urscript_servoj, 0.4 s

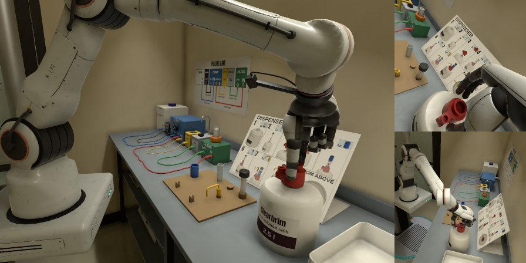R joints 21 27 82 18 76 -109, 683 -103 975, 0 -1 -100, 63 77 -1, 72, tips 21 20 176, 34 113 178, 9 113 178, -14 57 94, -30 55 85. Torso joints 444. Base. Camera 353 -560 1182, 17 96 -24, 99 -17 2
servoj([0.3750, 0.4656, 1.4316, 0.3107, 1.3241, -1.8982])
rq_move(120)
set_thumb([0.021, 0.020, 0.176])
set_index([0.034, 0.113, 0.178])
set_middle([0.009, 0.113, 0.178])
set_ring([-0.014, 0.057, 0.094])
set_little([-0.030, 0.055, 0.085])
set_torso([0.444])
set_base([0.000, 0.000, 0.0000])

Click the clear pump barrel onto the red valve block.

servoj([0.3754, 0.4516, 1.3838, 0.2718, 1.3852, -1.8765])
rq_move(119)
set_thumb([0.021, 0.019, 0.176])
set_ring([-0.014, 0.056, 0.093])
